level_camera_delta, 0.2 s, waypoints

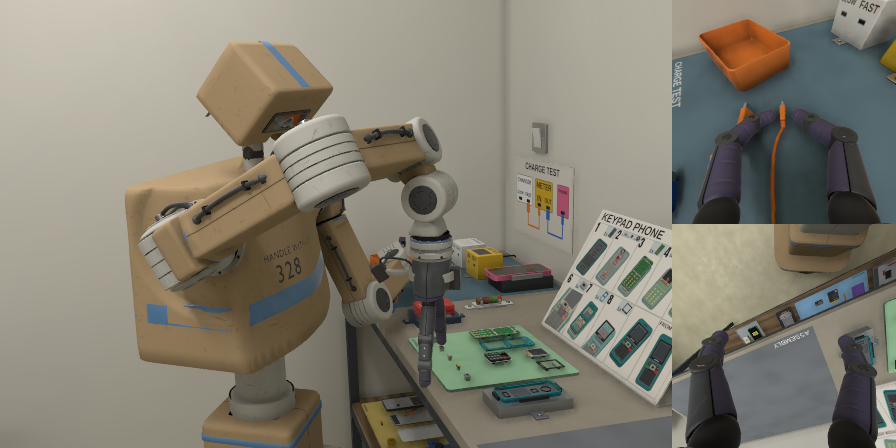R 121 394 911, 0 100 0, 30 0 95, 126, tips 0 -74 146, 0 74 147. L 176 569 1877, 21 50 84, 97 0 -25, 19, tips 0 18 146, 0 -17 147. Base. Camera 581, -1 21 98, 100 5 0

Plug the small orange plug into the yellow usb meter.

R500500500i500500500 L499506502499498501506t500503501i500498501 B500500500
